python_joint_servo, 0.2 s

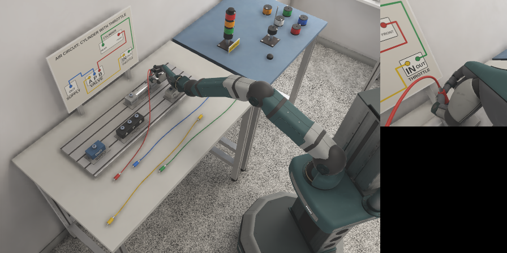R joints 56 61 64 -24 70, 573 -687 931, 89 -30 -35, -26 -95 15, 1, tips 22 36 106, 18 58 108, 6 45 62. Torso joints 528. Base. Camera 748 518 2095, -18 -59 -79, -96 29 0
arm.servo_j([0.972, 1.066, 1.110, -0.415, 1.224])
arm.gripper.move(0.001)
arm.move_thumb(0.022, 0.036, 0.106)
arm.move_index(0.018, 0.058, 0.108)
arm.move_middle(0.006, 0.045, 0.062)
torso.move(0.528)
base.move(0.000, 0.000, 0.000)

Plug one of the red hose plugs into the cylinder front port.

arm.servo_j([0.971, 1.082, 1.106, -0.411, 1.231])
arm.gripper.move(0.000)
arm.move_thumb(0.021, 0.056, 0.093)
arm.move_index(0.024, 0.037, 0.093)
arm.move_middle(0.006, 0.045, 0.063)
